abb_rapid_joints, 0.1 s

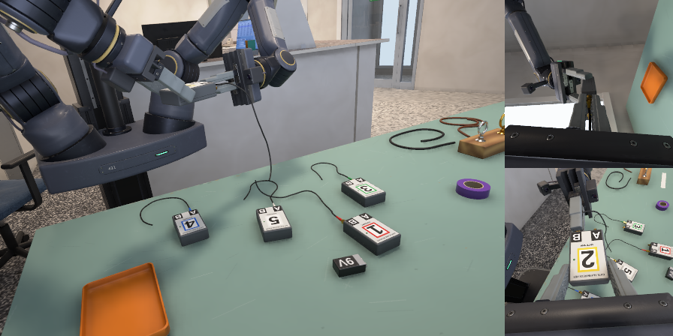R joints -6 38 8 79 26 70 81, 505 3 278, -16 74 -66, 98 21 0, 54. L joints 35 35 26 109 66 63 -59, 471 86 273, 21 -98 -1, 14 4 -99, 7. Torso joints 501. Camera 1022 -207 362, -76 52 -40, 59 80 -9
T_ROB_R: MoveAbsJ [-5.7,37.7,7.9,78.6,26.1,69.7,81.3], vmax, fine, tool0;
T_ROB_R: g_MoveTo 54.4;
T_ROB_L: MoveAbsJ [35.0,35.3,26.2,109.4,66.3,63.5,-59.0], vmax, fine, tool0;
T_ROB_L: g_MoveTo 7.4;
Set_torso [501.4];

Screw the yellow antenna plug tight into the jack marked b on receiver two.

T_ROB_R: MoveAbsJ [-5.8,37.6,7.8,78.7,26.1,69.4,81.4], vmax, fine, tool0;
T_ROB_R: g_MoveTo 44.7;
T_ROB_L: MoveAbsJ [37.8,36.2,30.0,109.3,64.4,61.8,-88.9], vmax, fine, tool0;
T_ROB_L: g_MoveTo 0.4;
